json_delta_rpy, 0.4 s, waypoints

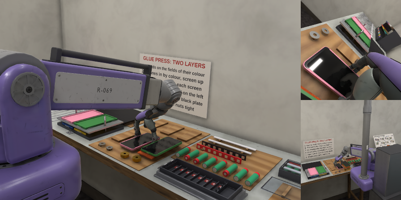R 579 145 823, 12 1 -99, 1 100 1, 67, tips 15 7 122, 24 89 123, 7 88 123, -8 30 74, -17 31 65. Base. Camera -128 -519 1237, 71 65 -27, 68 -73 2

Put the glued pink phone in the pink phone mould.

{"arm": {"position": {"x": -0.3, "y": 0.0, "z": 15.2}, "grip": 0.56, "thumb": {"thumb_x": 1.3, "thumb_y": 27.5, "thumb_z": -4.2}, "index": {"index_x": -1.0, "index_y": -14.6, "index_z": 0.9}, "middle": {"middle_x": -0.2, "middle_y": -15.6, "middle_z": -1.9}, "ring": {"ring_x": 0.1, "ring_y": -1.6, "ring_z": -6.2}, "little": {"little_x": 0.8, "little_y": -0.5, "little_z": -4.9}}}
